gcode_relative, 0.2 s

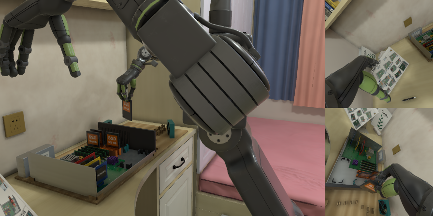R 452 -319 253, 6 -5 -100, 57 82 0, 2, tips 15 37 124, 24 53 126, 5 54 125, -10 42 56, -22 42 51. L 283 428 475, 0 -2 -100, -100 0 0, 96, tips 15 12 123, 21 -106 124, 4 -106 125, -13 -107 122, -28 -104 102. Base. Camera -54 852 531, 27 -93 -25, -96 -28 -1

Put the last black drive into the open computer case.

T1 G91 G1 X18.3 Y54.4 Z-6.1 A-0.2 B-0.6 C11.4 S0.0
T2 G91 G1 X0.6 Y0.3 Z-0.2
